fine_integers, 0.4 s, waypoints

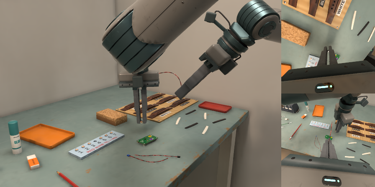R 447 310 975, 45 48 -75, 69 -72 -5, 2. L 608 378 842, -4 -5 -100, -39 -92 6, 9. Camera -168 605 1167, 92 -27 -28, -28 -96 -1
44651,31048,97464,-24995,-9712,-9143,228,60751,37801,84235,30267,-6160,-489,852

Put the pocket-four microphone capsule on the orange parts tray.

44871,27264,98127,-23445,-3077,-9400,0,55439,34494,88761,28867,4194,-2028,26
